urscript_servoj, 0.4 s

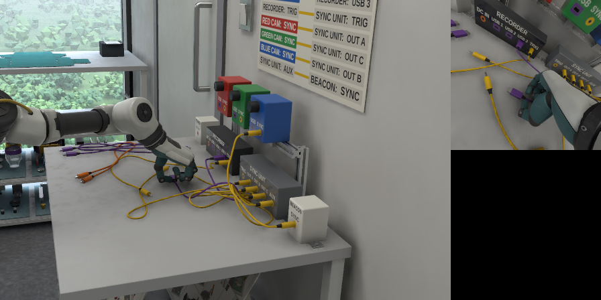R joints -5 48 90 29 -50 46, 433 -536 0, 8 12 -99, 82 -57 0, 6, tips 18 32 106, 18 62 108, 7 43 74, -10 40 66, -21 39 59. Torso joints 359. Base. Camera -461 -1366 494, 76 57 -31, 61 -79 3
servoj([-0.0870, 0.8410, 1.5763, 0.4988, -0.8768, 0.7991])
rq_move(238)
set_thumb([0.018, 0.032, 0.106])
set_index([0.018, 0.062, 0.108])
set_middle([0.007, 0.043, 0.074])
set_ring([-0.010, 0.040, 0.066])
set_little([-0.021, 0.039, 0.059])
set_torso([0.359])
set_base([0.000, 0.000, 0.0000])

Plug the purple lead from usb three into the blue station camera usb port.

servoj([-0.0755, 0.8190, 1.5514, 0.4879, -0.8654, 0.7804])
rq_move(237)
set_thumb([0.018, 0.031, 0.106])
set_base([0.000, 0.000, 0.0001])
